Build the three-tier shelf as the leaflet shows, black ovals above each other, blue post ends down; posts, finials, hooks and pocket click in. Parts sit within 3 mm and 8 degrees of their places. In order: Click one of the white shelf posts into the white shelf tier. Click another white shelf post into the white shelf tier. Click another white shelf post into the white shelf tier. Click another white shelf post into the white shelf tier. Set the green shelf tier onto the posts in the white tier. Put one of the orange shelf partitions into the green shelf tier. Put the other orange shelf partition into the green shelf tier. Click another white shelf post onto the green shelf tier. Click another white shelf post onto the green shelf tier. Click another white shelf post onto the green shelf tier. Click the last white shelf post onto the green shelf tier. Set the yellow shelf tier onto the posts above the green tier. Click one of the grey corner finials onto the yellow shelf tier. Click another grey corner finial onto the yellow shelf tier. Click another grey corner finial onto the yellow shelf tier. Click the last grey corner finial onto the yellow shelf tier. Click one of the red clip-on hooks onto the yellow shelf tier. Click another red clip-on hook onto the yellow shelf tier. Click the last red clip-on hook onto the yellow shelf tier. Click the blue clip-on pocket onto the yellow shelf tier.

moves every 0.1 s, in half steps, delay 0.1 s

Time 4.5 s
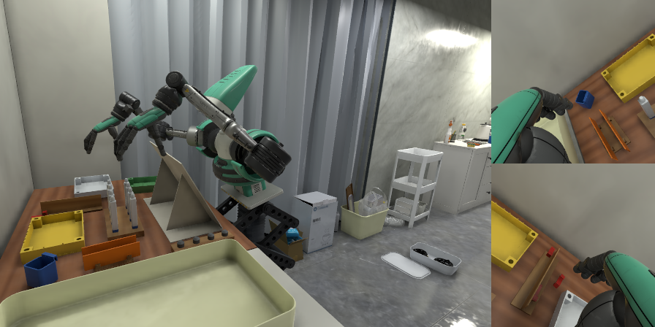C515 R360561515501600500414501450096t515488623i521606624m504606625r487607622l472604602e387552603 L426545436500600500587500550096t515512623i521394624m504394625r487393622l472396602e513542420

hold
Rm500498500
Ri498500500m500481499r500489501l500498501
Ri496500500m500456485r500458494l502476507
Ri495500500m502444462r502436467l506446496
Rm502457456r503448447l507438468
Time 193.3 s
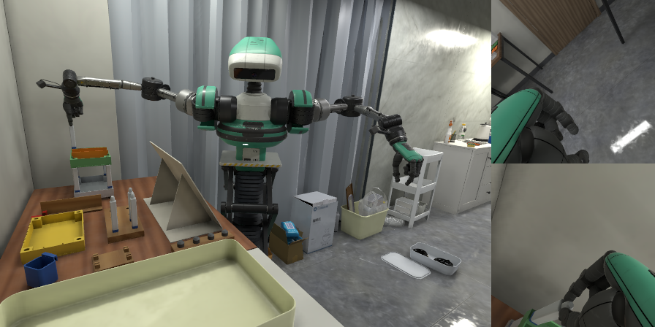C515 R297541565500600500447500585001t516535624i518556625m506545563r490543556l478542551e387499581 L641569477500600500459500591011t515472624i516435625m506457574r490459566l479461560e629509584

R502492500
hold
hold
hold
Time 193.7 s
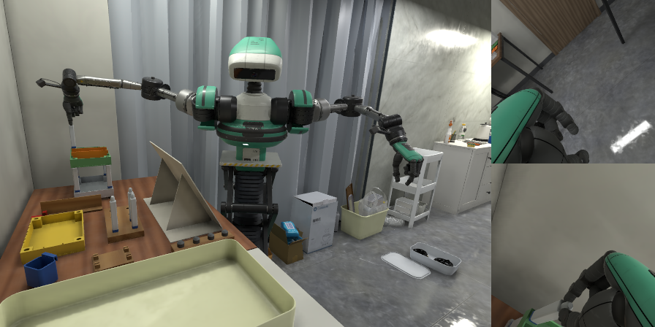C515 R297540565501600500447500585001t516534624i518556625m506545563r490543556l478542551e387499581 L642569477500600500459500591011t515472624i516435625m506457574r490459566l479461560e629509584

R500504500t501518493i501483492r500500501
R500508500t502519493i502482492m500500501
R500508500t500506498i501494498m500500501r500500501
Rt500499500i501501500m500500499r500500499
Rt499498500i498502500m500500499
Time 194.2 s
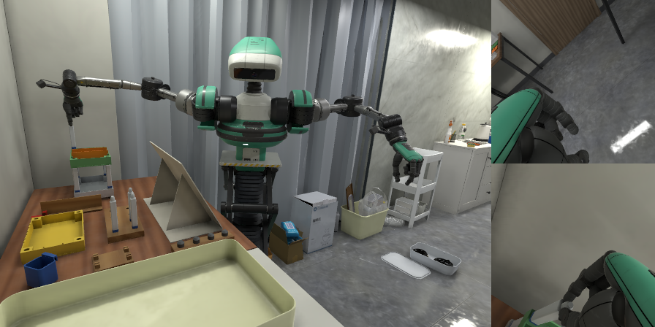C515 R297541565500600500447500585001t517535624i520556625m506545564r490543556l478542551e387499581 L642569477500600500459500591011t515472624i516435625m506457574r490459566l479461560e629509584

Rt499498500i499502500
Rt500497500i500502500
Rt500494500i500506500m500500502r500500501l500499501
Rt500492500i499513500m500499506r500497503l500500503
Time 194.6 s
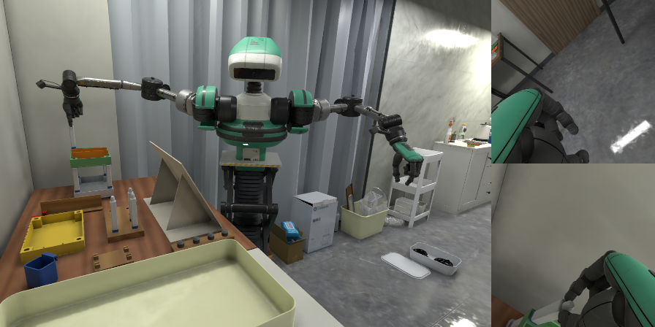C515 R297542565501600500447501585005t516532624i517558625m506545563r490542556l478542551e387499581 L641569477500600500459500591011t515472624i516435625m506457574r490459566l479461560e629509584

Rt499494500i498512500m500498507r500498506l500499504
Ri498506500m500499507r500499504l501498506
Rm500500506r500500503
Rr500501504l500499502
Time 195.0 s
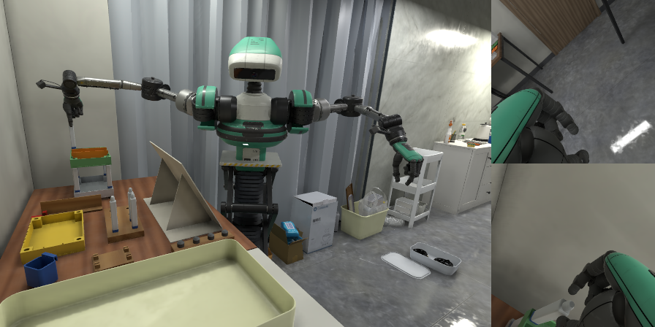C515 R297542565501600500447501585017t516525624i516571625m506543570r490540561l478541555e387499581 L641569477500600500459500591011t515472624i516435625m506457574r490459566l479461560e629509584

Rl500500502
hold
Rm500500501r500500502
Rl501499501
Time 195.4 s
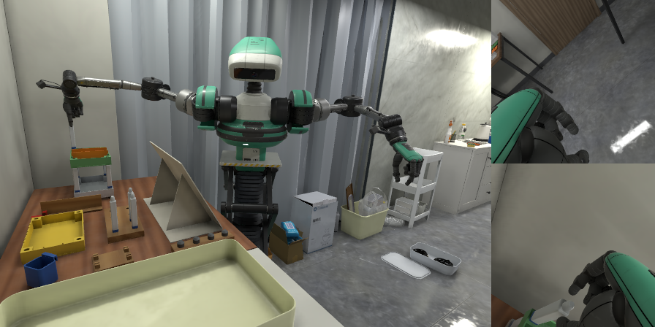C515 R297542565501600500447501585017t515524624i516570625m507543574r490541565l478540559e387499581 L641569477500600500459500591011t515472624i516435625m506457574r490459566l479461560e629509584

Rr500499501
hold
R500486500
R500462500
R507448489500496500500
R520456472500490500500
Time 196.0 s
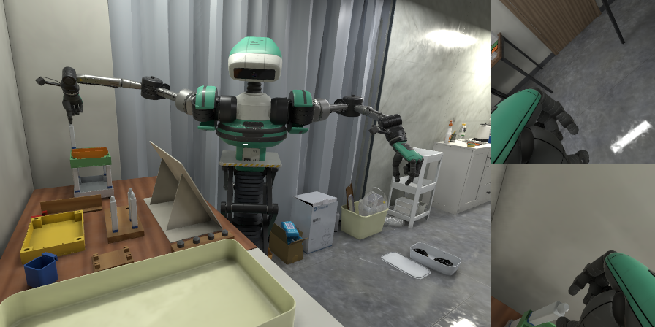C515 R297537565501600500447501585017t515524624i516570625m507543574r490540566l479539560e387498581 L641569477500600500459500591011t515472624i516435625m506457574r490459566l479461560e629509584

R538474449500484500500e511492519
R555494428500478500500e514496527
R566508415500474500500e516498529
R572518412500472500500e512500525
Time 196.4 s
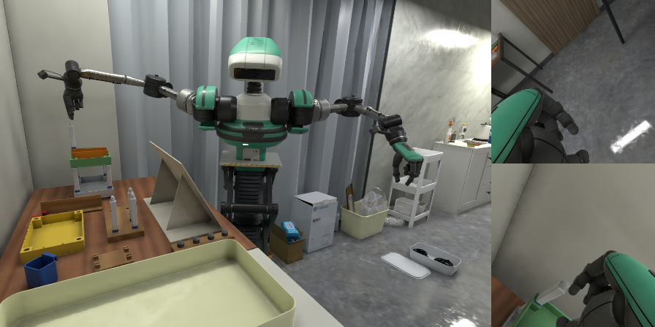C515 R304533556500600500439500579017t515524624i516570625m507543574r490540566l479539560e389496584 L642569477500600500459500591011t515472624i516435625m506457574r490459566l479461560e629510584

R574524414500472498500
R574526416500472498500
R576530416498472498500
R578530418498470498500
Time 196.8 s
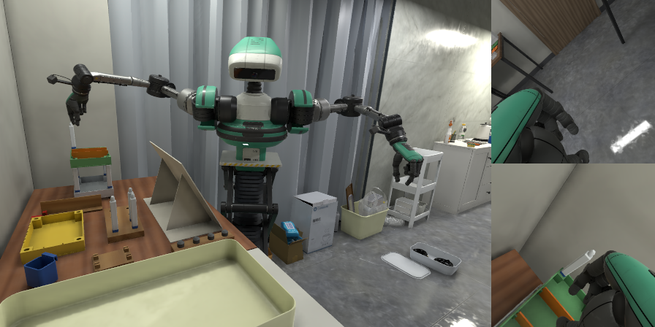C515 R318537539500600501425499566017t515524624i516570625m507543574r490540566l479539560e392496588 L642569477500600500459500591011t515472624i516435625m506457574r490459566l479461560e629509584

R578532420498470498500e498510502
R580532420500468498500e494514498
R580534422500468498500
R581534424500468498500
